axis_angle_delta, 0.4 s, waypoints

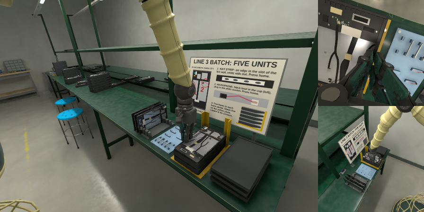R 713 -345 77, 2 -2 -100, 21 98 -1, 6. Camera 192 -614 503, 71 57 -41, 59 -80 -9

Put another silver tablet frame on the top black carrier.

position: -0.2 -0.1 -0.4; rotation: -0.94 0.24 -0.22 0.2; gripper: 0.0
